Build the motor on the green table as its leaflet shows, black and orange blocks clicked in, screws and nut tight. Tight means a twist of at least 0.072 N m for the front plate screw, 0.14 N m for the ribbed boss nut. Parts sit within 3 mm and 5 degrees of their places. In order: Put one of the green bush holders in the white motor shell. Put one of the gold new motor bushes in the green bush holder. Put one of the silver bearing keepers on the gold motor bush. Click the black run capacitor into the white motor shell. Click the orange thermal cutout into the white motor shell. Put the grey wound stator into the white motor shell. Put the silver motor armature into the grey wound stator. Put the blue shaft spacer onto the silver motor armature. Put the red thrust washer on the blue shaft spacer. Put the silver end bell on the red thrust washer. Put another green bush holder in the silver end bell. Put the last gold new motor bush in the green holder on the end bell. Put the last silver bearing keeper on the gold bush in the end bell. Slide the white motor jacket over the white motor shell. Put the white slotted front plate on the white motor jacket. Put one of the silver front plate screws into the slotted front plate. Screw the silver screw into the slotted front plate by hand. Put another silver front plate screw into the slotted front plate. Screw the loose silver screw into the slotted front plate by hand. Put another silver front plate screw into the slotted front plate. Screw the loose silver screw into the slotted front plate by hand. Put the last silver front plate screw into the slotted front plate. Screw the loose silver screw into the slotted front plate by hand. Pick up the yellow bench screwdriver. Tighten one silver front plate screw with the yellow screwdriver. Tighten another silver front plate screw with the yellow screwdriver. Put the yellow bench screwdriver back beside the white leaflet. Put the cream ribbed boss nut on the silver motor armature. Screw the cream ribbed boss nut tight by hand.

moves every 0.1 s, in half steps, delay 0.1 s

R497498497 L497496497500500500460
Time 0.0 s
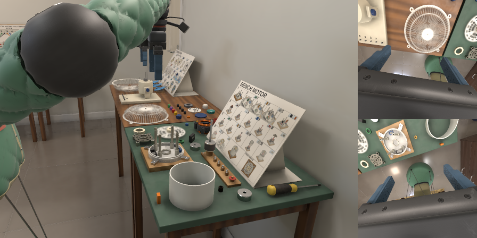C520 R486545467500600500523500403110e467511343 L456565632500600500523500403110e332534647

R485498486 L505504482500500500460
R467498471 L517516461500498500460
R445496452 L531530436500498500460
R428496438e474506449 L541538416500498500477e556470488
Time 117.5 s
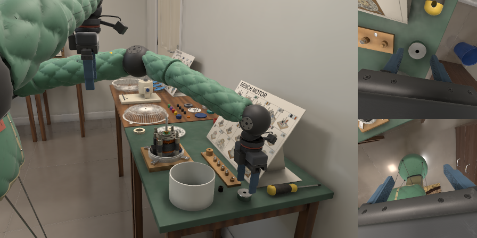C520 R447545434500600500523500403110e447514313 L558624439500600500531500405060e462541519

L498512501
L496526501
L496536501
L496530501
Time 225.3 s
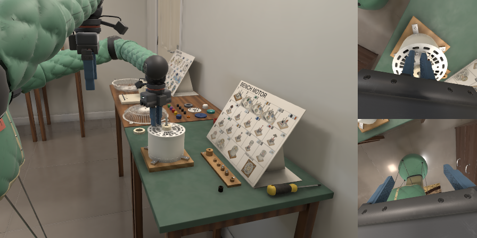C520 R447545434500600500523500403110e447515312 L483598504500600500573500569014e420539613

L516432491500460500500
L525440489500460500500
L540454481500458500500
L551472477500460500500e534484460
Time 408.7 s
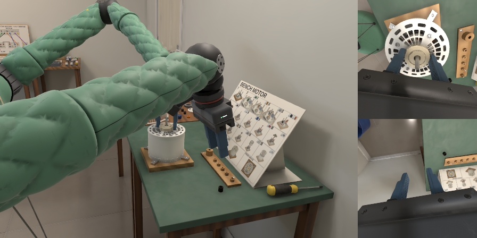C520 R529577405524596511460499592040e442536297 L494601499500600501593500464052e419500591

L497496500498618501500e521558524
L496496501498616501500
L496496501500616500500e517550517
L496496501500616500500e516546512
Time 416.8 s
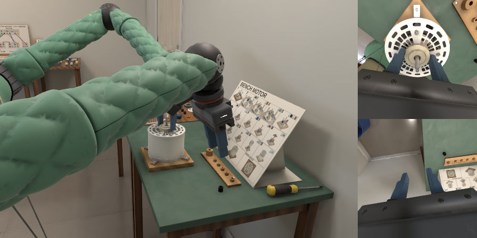C520 R529577405524596511460499592040e442536297 L494601498500600500565500424053e421508596

L496498501500616500500e517548514
L496498501500618500500
L496498501500620500500e518546508
L498498501500618500500
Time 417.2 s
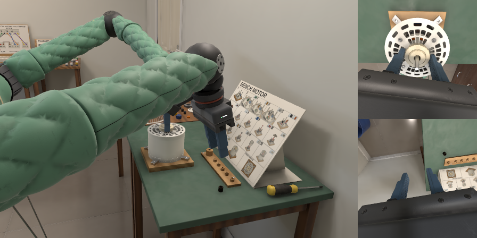C520 R529577405524596511460499592040e442536297 L493601498500600500490500401053e423516600

L498498501501620502500e518540503
L497498503500622500500
L495498504500622500500e515542505
L497498503500618500460
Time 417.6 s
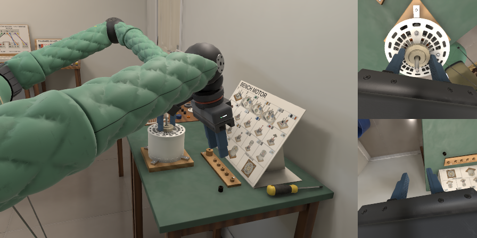C520 R529577405524596511460499592040e442536297 L494601498501600500420501440054e424523602

L497498503500620500490e514536501
L498498501500618500490
L498498501502618499490e514534498
L498498501502620499490
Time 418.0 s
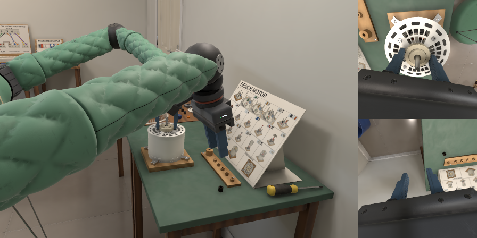C520 R529577405524596511460499592040e442536297 L493601498500600500402500518054e425529604

L498498501502618499490e513530499
L498498501500618500490
L498498501500620500460e513528497
L497498503500620500490
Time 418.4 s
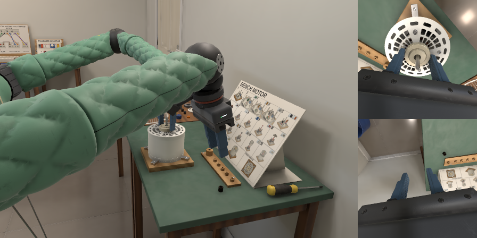C520 R529577405524596511460499592040e442536297 L494601498500600500446500584054e426534605

L498498501500620500490e511530498
L496498501500618500490e510530499
L497498503500612500500
L496498501500574500500e507520499
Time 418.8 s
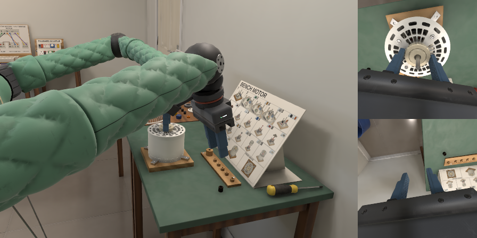C520 R529577405524596511460499592040e442536297 L494601498501600500524500597054e427539606

hold
L498498501
L498498501500504500500
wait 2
L498498501500504500510
hold
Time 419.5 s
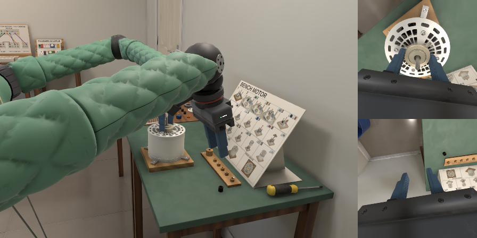C520 R529577405524596511460499592040e442536297 L493601498500600500545500589052e427540606

hold
hold
hold
hold
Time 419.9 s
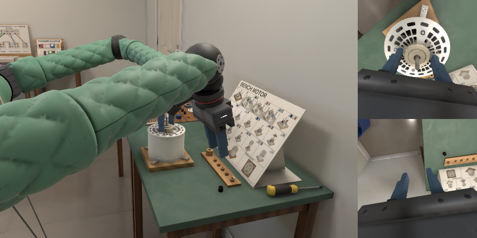C520 R529577405524596511460499592040e442536297 L494601498500600500546500589062e427540606

L498454501
L494412502e496464493
L476398513e481456506
L454420527e469470522
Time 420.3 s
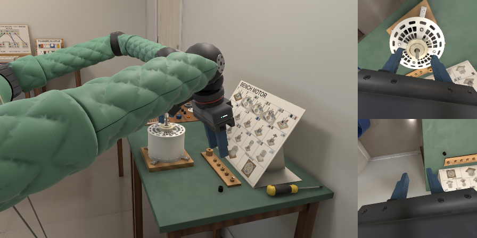C520 R529577405524596511460499592040e442536297 L492588499500600500547500588062e424533606

L432446541e455486539
L419466550e447498549
L410478555500500500500e438500554
L410478552
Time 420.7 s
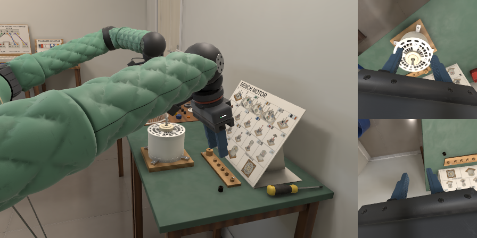C520 R529577405524596511460499592040e442536297 L476580508500600500547500588062e412530617

L409476550
L410476549
L419480547e436504542
L430484542
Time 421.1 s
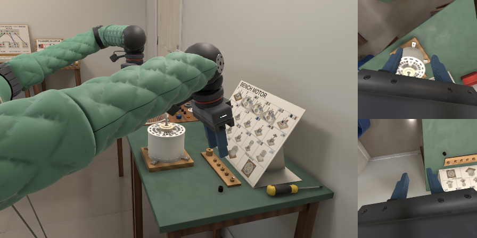C520 R529577405524596511460499592040e442536297 L459576518501600500547500588062e396530628

L451488529
L470492518
L487494506
hold
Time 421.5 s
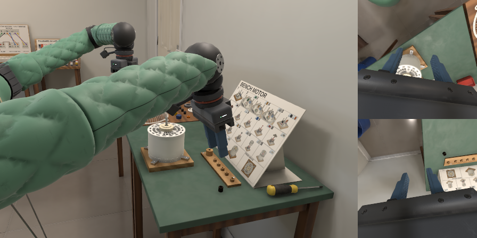C520 R529577405524596511460499592040e442536297 L452574522500600500547500588062e390531632

hold
hold
hold
L497498503
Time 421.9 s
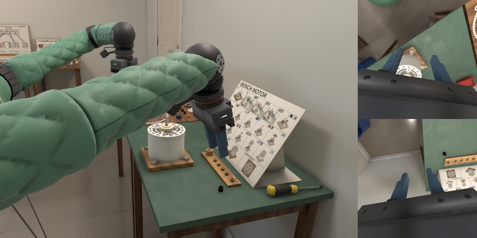C520 R529577405524596511460499592040e442536297 L452574522500600500547500588062e390531631

hold
hold
hold
hold
